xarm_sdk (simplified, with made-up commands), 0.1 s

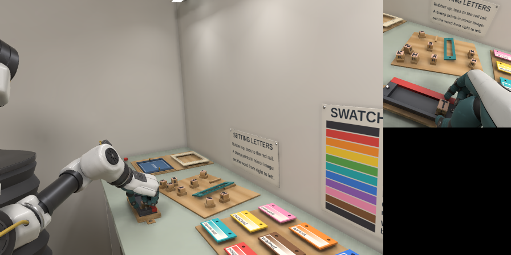R 321 -304 44, 31 27 -91, 68 -74 1, 19, tips 15 23 124, 15 71 126, 6 43 74, -10 41 64, -21 39 59. Base. Camera -368 -767 409, 90 39 -18, 38 -92 -7
arm.set_servo_cartesian([321.3, -303.7, 43.6, 179.1, -24.4, 42.8])
arm.set_gripper_position(172)
arm.move_thumb(14.8, 22.5, 124.0)
arm.move_index(15.2, 70.9, 125.5)
arm.move_middle(6.4, 43.1, 73.9)
arm.move_ring(-9.7, 41.2, 64.5)
arm.move_little(-21.4, 39.1, 59.4)
base.move(0.0, 0.0, 0.0)

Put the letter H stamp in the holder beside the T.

arm.set_servo_cartesian([321.3, -304.1, 45.1, 179.1, -24.4, 42.9])
arm.set_gripper_position(169)
arm.move_thumb(14.6, 22.3, 124.3)
arm.move_index(15.1, 70.5, 125.5)
arm.move_middle(6.3, 43.3, 74.2)
arm.move_ring(-9.7, 40.2, 65.4)
arm.move_little(-20.7, 39.4, 59.6)
base.move(-0.1, 0.1, 0.0)
